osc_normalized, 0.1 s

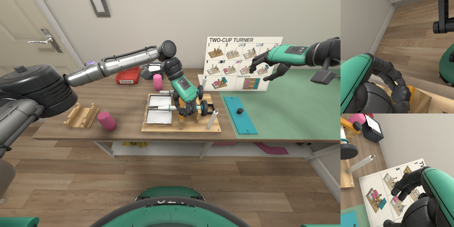R 522 -353 243, 41 -6 -91, 68 69 25, 41, tips 15 19 124, 24 75 126, 6 75 126, -10 40 66, -22 39 60. L 423 -51 136, -1 -1 -100, 70 71 -1, 24, tips 16 -28 124, 24 -66 126, 6 -67 125, -10 -42 57, -22 -41 52. Base. Head 0 46. Camera 123 -1 495, 62 0 -78, 0 -100 0

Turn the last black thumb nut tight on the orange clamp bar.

[0.000, 0.000, 0.000, 0.000, 0.000, 0.000, 0.15, 0.000, 0.000, 0.000, 0.000, 0.000, 0.000, 0.000, 0.000, 0.000, 0.000, 0.000, 0.000, 0.000, 0.000, 0.000, 0.000, 0.000, 0.000, 0.000, 0.000, 0.000, 0.47, 0.001, 0.010, 0.001, 0.000, 0.000, 0.000, 0.000, 0.000, 0.000, 0.000, 0.000, 0.000, 0.000, 0.000, 0.000, 0.000, 0.000, 0.000, 0.000, 0.000]
